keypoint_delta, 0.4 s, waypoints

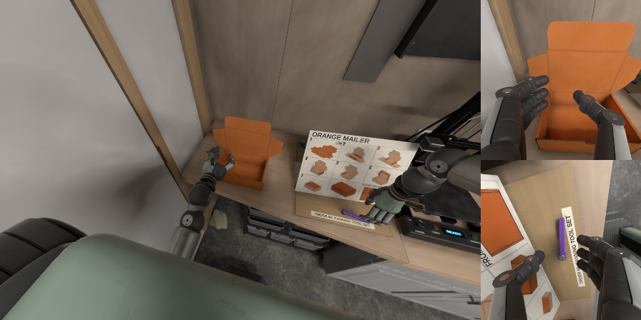R 515 623 259, 0 100 3, -39 3 -92, 51, tips 0 -35 145, 23 34 147, 0 34 147, -23 34 147. L -75 522 467, 24 19 95, 96 6 -26, 39, tips 0 29 145, 23 -28 147, 0 -28 147, -23 -28 147. Base. Camera 719, 0 77 64, 100 0 0

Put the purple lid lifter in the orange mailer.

R506500501505502497498499490t500500500i500500500m500500500r500500500 L500500500504500498496499501i500500499m500500500r500500500
